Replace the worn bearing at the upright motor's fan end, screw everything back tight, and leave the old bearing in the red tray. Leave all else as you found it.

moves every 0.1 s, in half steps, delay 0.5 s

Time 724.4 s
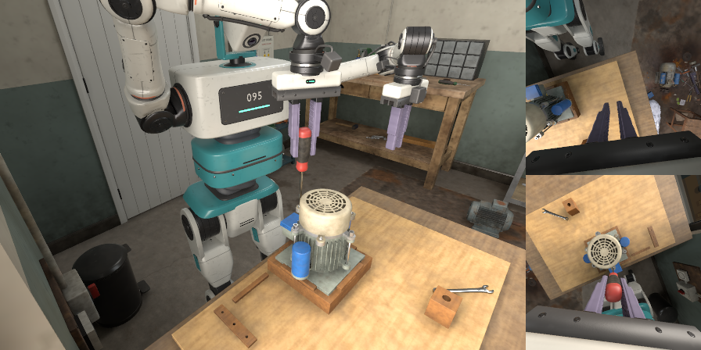C529 R522570403500600500402500479028e448490394 L590585442500600500581500558018e605538512

R500506500500596500500e500496507
R500506500500562500500
hold
R500506500500508500500
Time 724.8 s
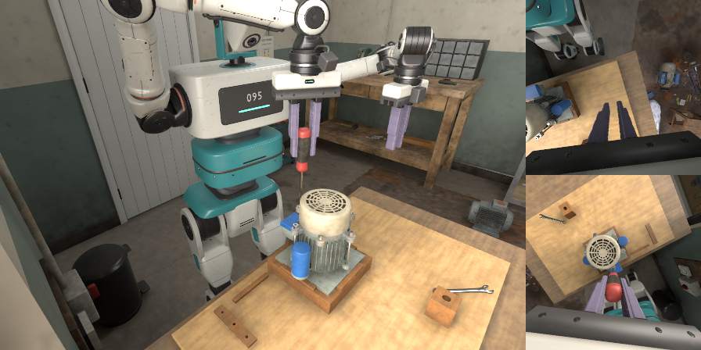C529 R522570403500600500400500501028e448489396 L590585442500600500581500558018e605538512

hold
R500504500500504500500
R500502500500494500500
R501500498500484500500
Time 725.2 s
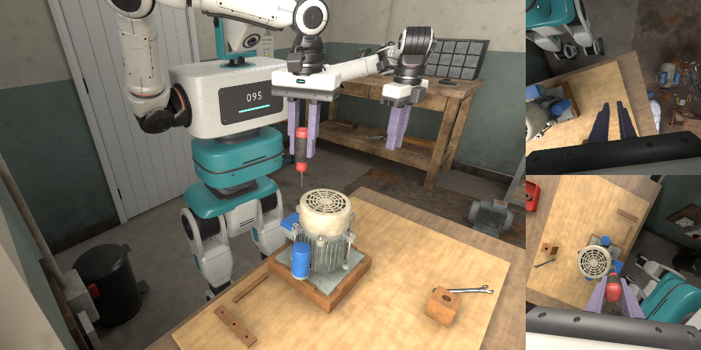C529 R522570403500600500414500550028e448488398 L590585442500600500581500558018e605538512

R501498498500484500500
R500496500 L497498498499504502512
R500494500 L484488484486522512500
R500490500 L469476468474542523500
